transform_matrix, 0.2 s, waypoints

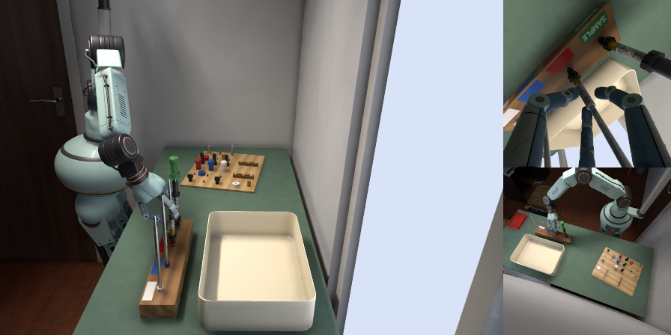R 321 -509 163, 45 17 -88, 82 30 48, 28, tips 0 -22 146, 19 10 147, -19 11 146. Base. Camera 528 -1519 776, 3 91 -41, 100 -2 3
matrix: -0.349 0.821 0.452 0.321 0.937 0.303 0.173 -0.509 0.005 0.484 -0.875 0.163; gripper: 0.028; thumb: 0.000 -0.022 0.146; index: 0.019 0.010 0.147; middle: -0.019 0.011 0.146
base: 0.000 0.000 0.000

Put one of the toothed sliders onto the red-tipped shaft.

matrix: -0.349 0.821 0.452 0.318 0.937 0.303 0.173 -0.510 0.005 0.484 -0.875 0.167; gripper: 0.030; thumb: 0.000 -0.023 0.147; index: 0.021 0.011 0.147; middle: -0.021 0.012 0.146
